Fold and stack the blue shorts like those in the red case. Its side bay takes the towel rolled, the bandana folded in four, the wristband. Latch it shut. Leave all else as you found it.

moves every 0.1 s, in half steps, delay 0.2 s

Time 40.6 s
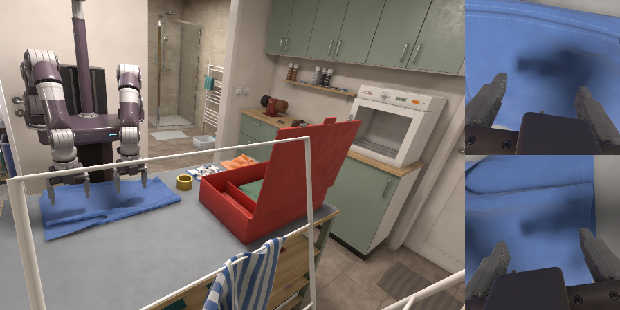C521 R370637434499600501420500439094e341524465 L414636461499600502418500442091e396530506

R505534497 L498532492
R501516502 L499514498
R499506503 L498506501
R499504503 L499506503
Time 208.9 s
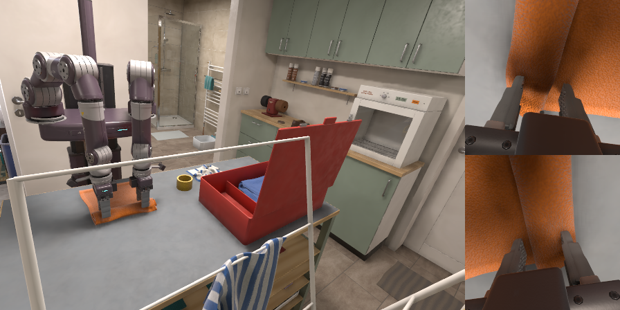C521 R398647436502600497562496421048e382522447 L427646457502600497438503579048e421521472

R488500515 L488500515
R488498515 L487500518e499500494
R488500515 L488500517
R492500511 L491500513
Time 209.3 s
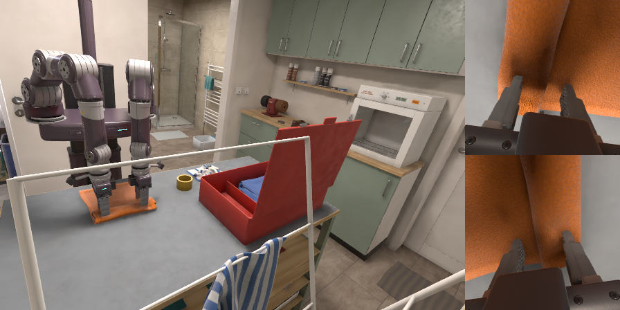C521 R396647439502600497562496421051e381521448 L424646459501600497438503579051e420520472

Le504502494
Le504502494
Le504502494
L499500503500500500500
hold
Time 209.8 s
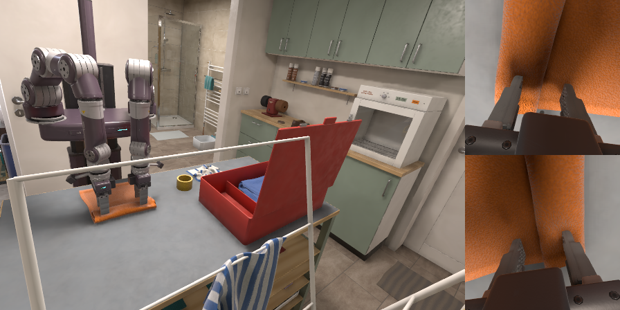C521 R395647440502600497562496421051e381521450 L423646461501600497438502579051e420520472

R496498502500500500503
R498498501503500501500
R498496501504500503500 L497500504
R500498500504500503500
hold
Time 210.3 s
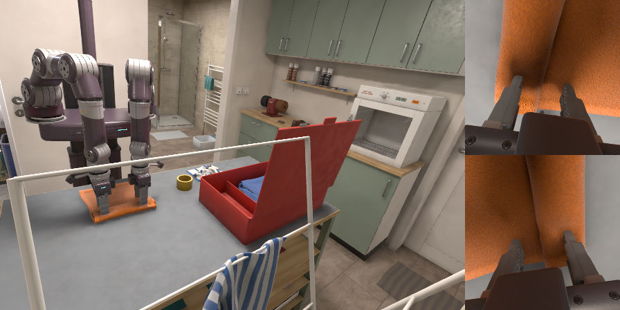C521 R394647440502600498562497421054e381521449 L423646461501600497438502579051e420520472

hold
R497498504
hold
hold
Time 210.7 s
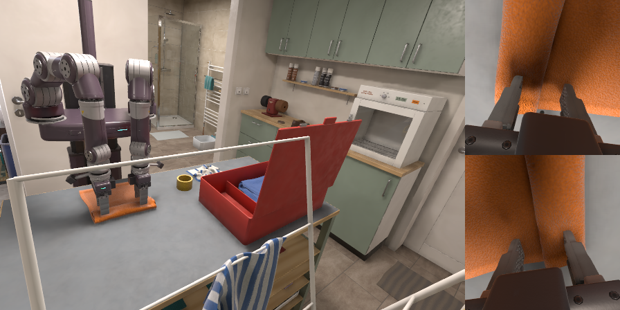C521 R395646440501600499562499421054e383520448 L423646461500600497438502579051e420520472

R500498500 L501498502502500499504
R500496500502500504500 L503496501503500501500
R499496498504500504504 L500496500504500504500
R503494496506500504500 L499494498506500508500e509500500
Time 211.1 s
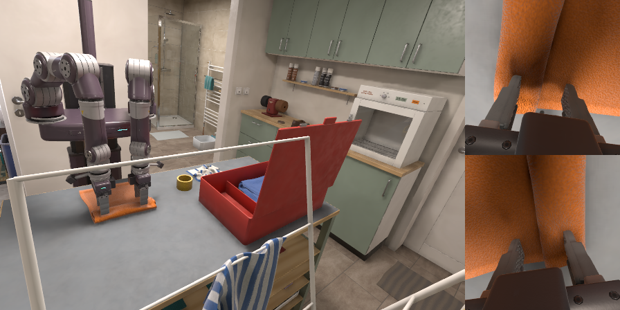C521 R395646440500600499562499421054e383520448 L424646461501600498438502579055e420520472

R503490496507500505506 L499490498507500510506e512498505
R504486496507500505500e504494489 L502486495506500508500e507496505
R506486495506500504506 L505486493504500504506e507496505
R507488492504500503500 L508488489e506498504
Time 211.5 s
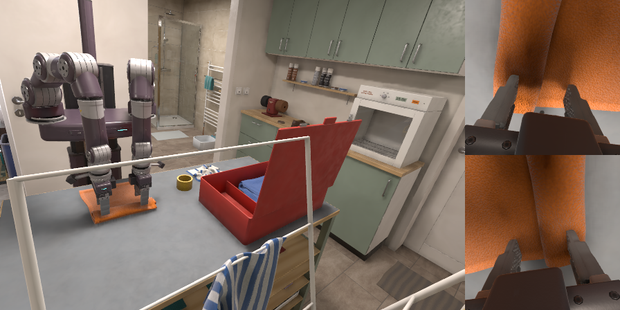C521 R395645439497600504562505422061e382520447 L424645460497600503438496579061e421519472

R509492487501500502513 L510492488500500500513e505502502
R513498482497500499500 L512498485499500498500e504504500
R514502484496500497500 L512502485496500497500e505508497
R508504489496500496500 L510504488496500497500e504508498
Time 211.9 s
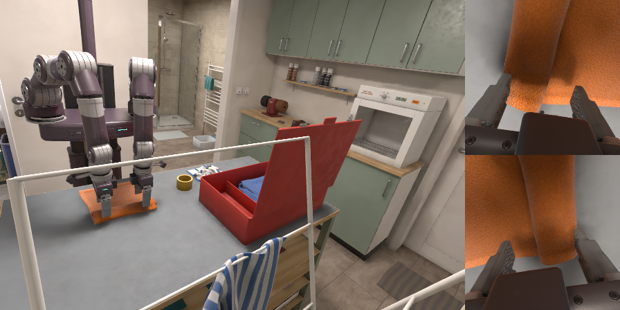C521 R397643437495600506562508422080e382519445 L426643457495600504438494579080e422518473

R504508494 L504508496496500497500e501508497
R500512500497500499500 L500512500e500510496
R500514500497500499500 L498514501e501514493
R498518501 L500518500499500498500e501516493
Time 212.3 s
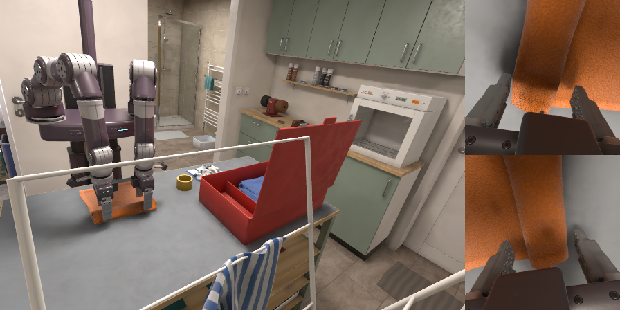C521 R399645434497600504562505422080e383520444 L428644455497600502438496579080e423520473

R498520501499500498500 L500518500e504520494
R501518502 L500518500497500499500e502516495
R500514500499500498494 L498514501497500499494e502516495
R500506500 L500508500e503510496
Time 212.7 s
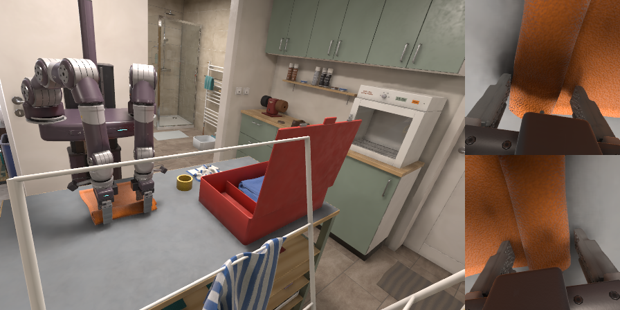C521 R399649434498600503562504422080e384524443 L428648455498600502438497579080e423523471

R501500497500500500491 L503502496500500500492e504506498
R503498496 L503500496e504506500
R504498496501500502492 L503498496501500502492e503504501
R504498496 L504498496e502506499
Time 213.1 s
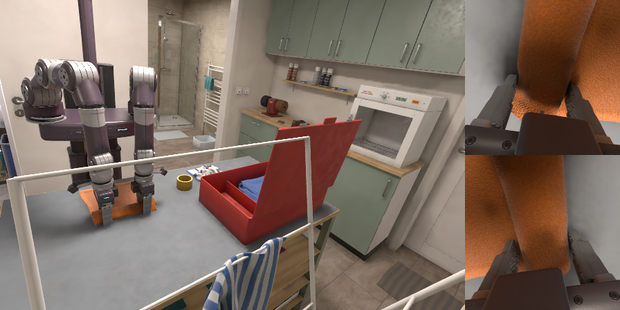C521 R400650434498600503562504422067e384526443 L428650454498600501438498579066e423525471

R503498496500502500492 L504500496500500500493e502504499
R503500496 L503500496500500500500e502504499
R503500496500500500493 L503498496500500500493e502504499
R503498496 L504498496e502504499
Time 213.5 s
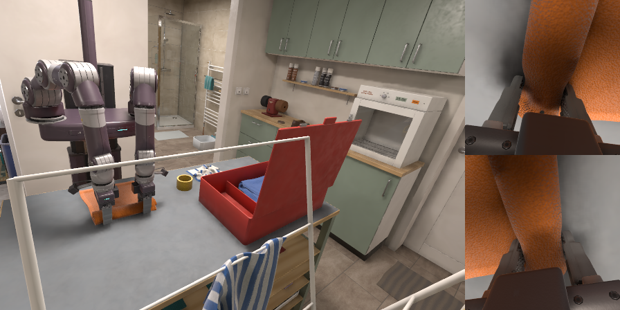C521 R401650433497600503561504421051e384526442 L429650453497600501438497579051e424526471

R504498496500500500492 L503500496501500502492e502506499
R504498496 L503500496e502506499
R503498496500500500493 L504498496500500500493e502504499
R503498496 L504498496e502504499
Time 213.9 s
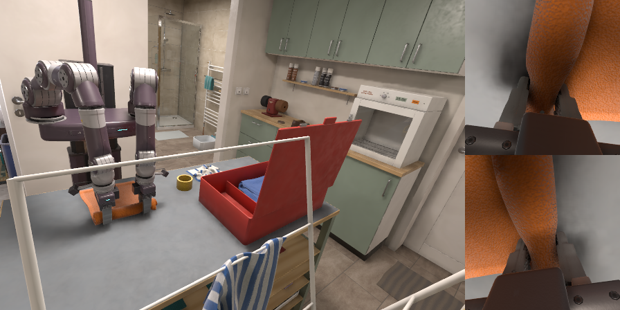C521 R402651431497600504561505421036e384527442 L430650452497600502438496579036e424526471

R503498496500500500497 L504498494500500500497e502504499
R505498493500500500490 L505498493e502506499
R508498489 L508498489e502506499
R511498486500500500508 L512498487e504506500
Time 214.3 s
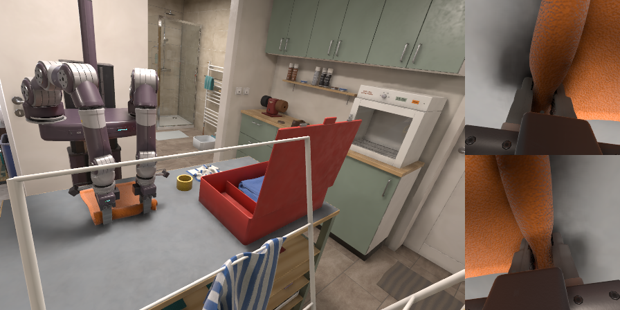C521 R402650430497600504561505421020e384527442 L431650451496600502438496579027e425527471

R512496485500500500507 L514496484e504506500
R515496481 L513496482e504510498
R515498481 L515498481e504508500
R515498481 L515498481e506512499
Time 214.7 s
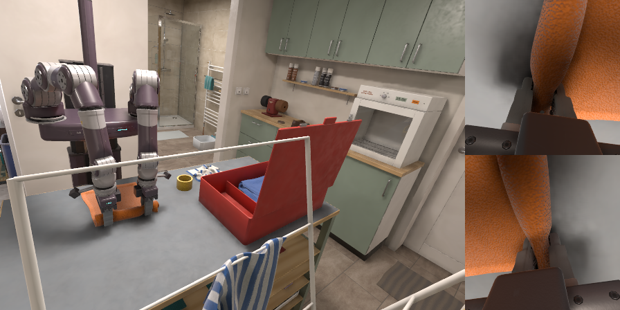C521 R405650427497600504561505421020e384528441 L434650447496600502438496579027e426528471

R516498478 L516498478e506514499
R516498478 L518498478e506514499
R517498480 L519498479e506514499
R517498480 L517498480e506514499
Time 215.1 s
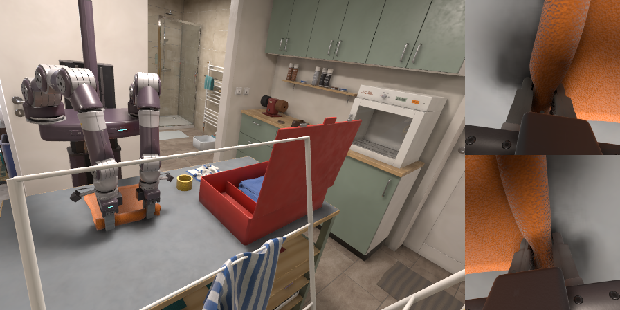C521 R409650422497600504561505421027e384530439 L437650443496600502438496579027e427530471

R515498481 L515498481e505516497
R513498482 L513498482e505514497
R512500485 L512498485e503516496
R511500486 L512500487e504514500
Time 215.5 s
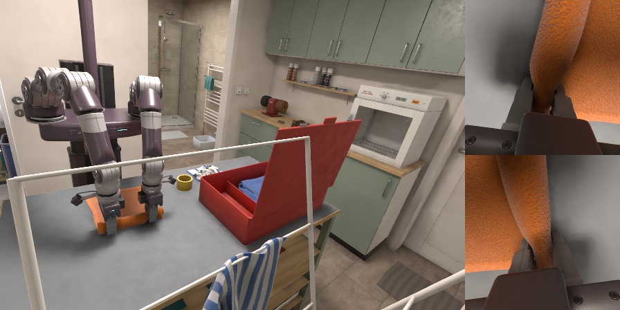C521 R412650418497600504561505421027e384533438 L441650438496600502438496579027e428533470

R508500489 L508498489e502510499
Le501508497
hold
hold
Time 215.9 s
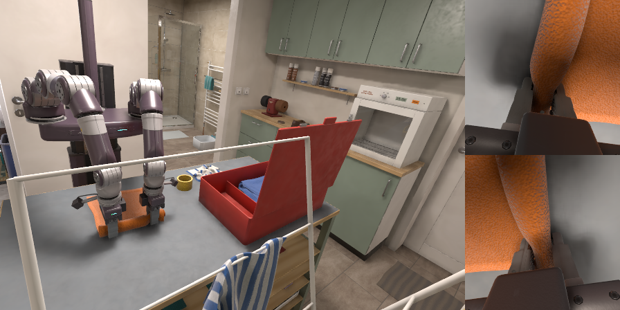C521 R415650415497600504561505421027e385535437 L443650435497600502438496579027e429535470

hold
R496492504499500498503 L496494506499500498503
R492488511499500498505 L494490510499500498505
R490486512497500499500 L490486512497500499500
R490488512497500499504 L488488513497500499504
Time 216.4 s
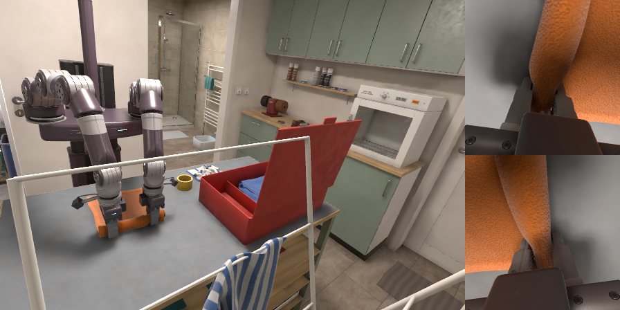C521 R414650415497600504561505421030e384535437 L443649436497600502438496579030e429534470

R490488512 L490488512
R489490514500500500503 L489490514500500500503
R489490514 L489490514
R489490514500500500503 L488492515502500499503
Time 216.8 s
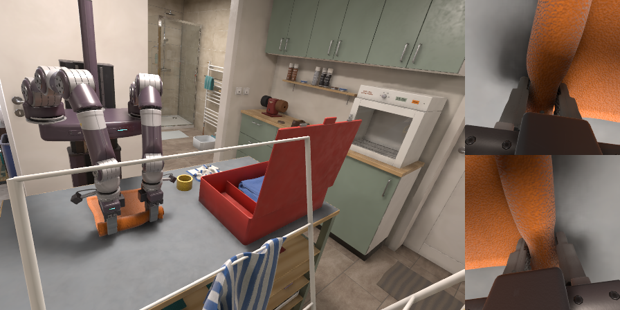C521 R413647417498600502561503421036e384531438 L441647438498600501438498579036e428530471

R488492515 L489492514
R488494515 L489494514
R489494514 L488496515
R488496515500500500504 L488496515500500500504
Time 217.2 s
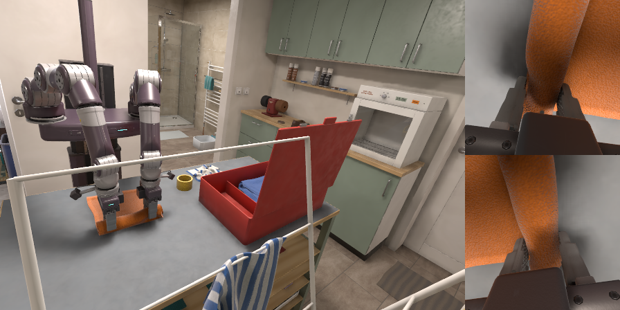C521 R410646420498600502561503421042e383528439 L439645440498600501438498579042e427527471

R486498516 L488496515
R489496514 L488496515
R488496515 L488498515
R488498515 L488498515
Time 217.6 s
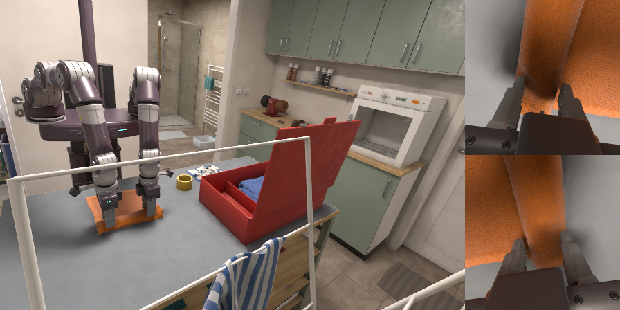C521 R408645423498600502561503421046e383525440 L437645443498600501438498579046e426525472

R488498515 L488498515
R488498515501500502500 L488498515
R488498515 L488498517501500502500
R488498515 L488498515
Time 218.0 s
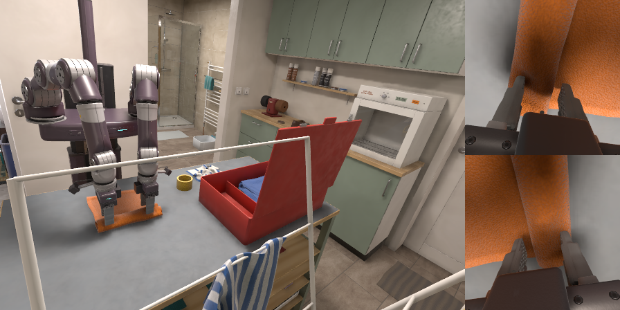C521 R406645426498600502561503421046e383524441 L434645446498600501438498579046e425523472

R488498515503500501500 L488498515
R488498515 L488498515
R488500515 L488498515503500501500
R488500515 L488498515
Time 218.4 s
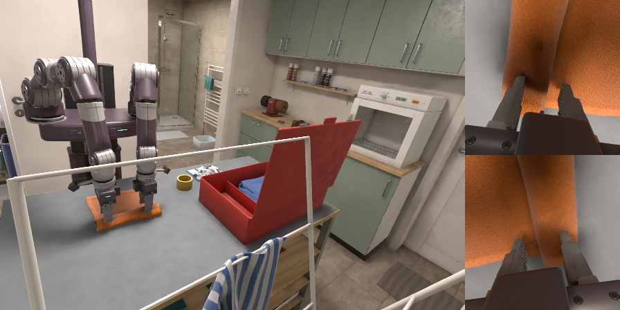C521 R403645429497600503561504421046e383523442 L432645449497600501438497579046e424522472

R488498515501500502500 L489498514501500502500
R489498514 L489500514501500502500
R489498514504500503500 L489500514503500501500
R488500515 L488498515504500503500
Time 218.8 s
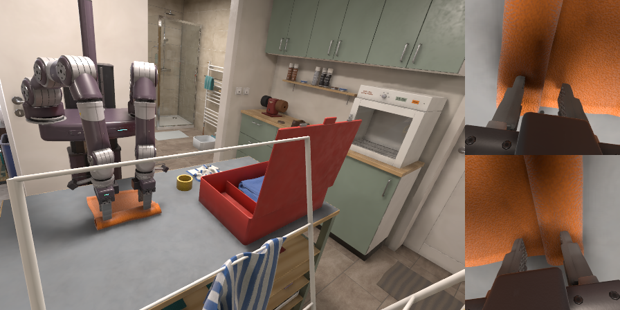C521 R401645432497600504561505421046e383522443 L430645452497600503438496579046e423521472

R487500513504500503500 L488498515
R488498513 L489500514502500504500
R493498508 L493500508
hold
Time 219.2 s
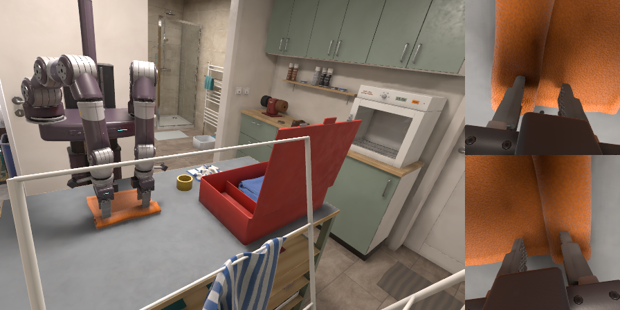C521 R399645435495600506561508421046e383522444 L428645455495600504438494579046e423521472

hold
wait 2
R500492500500500500505 L500492500500500500505
R502486499500500500511 L502486499500500500511
R504482496 L503484496
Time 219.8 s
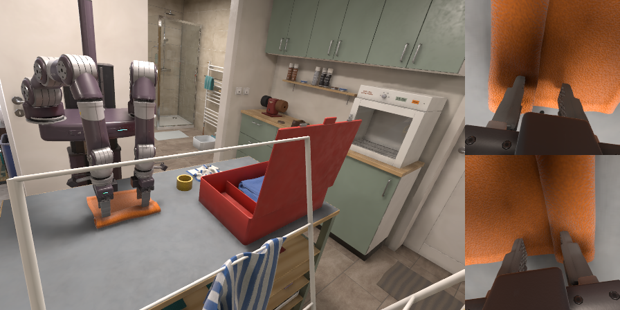C521 R398645436495600507561508421046e383521444 L427645456494600505438493578046e423521472

R505484493500500500509 L505484493500500500509
R508490489 L508490489
R510496488500500500511 L512496487499500498511
R514500484497500499500 L514498484
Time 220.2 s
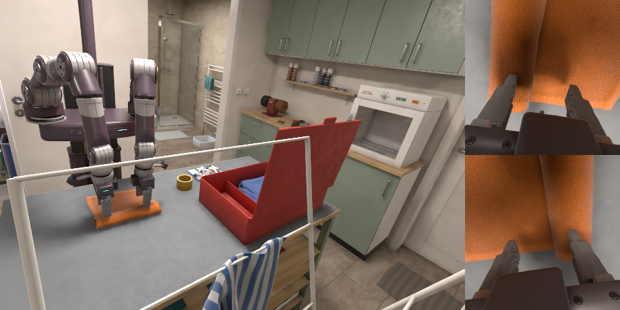C521 R399642435495600507561508421066e382519444 L428642455494600505438492578066e423519473

R515500481496500497507 L517500480496500497507
R515500481496500497500 L515502481
R511502486496500497500 L511502486496500497500
R507506492 L505504493
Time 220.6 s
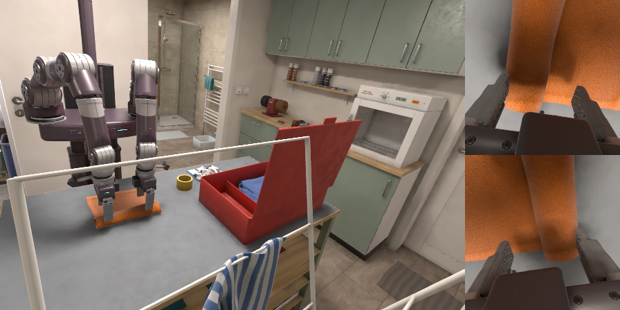C521 R402642431495600505561507421084e382520443 L431642451495600504438494579084e424520473

R503508496 L503508496498500496500
R500512500499500498500 L501512497
R500518500 L499516498497500499500
R500520500497500499500 L498520501497500499500
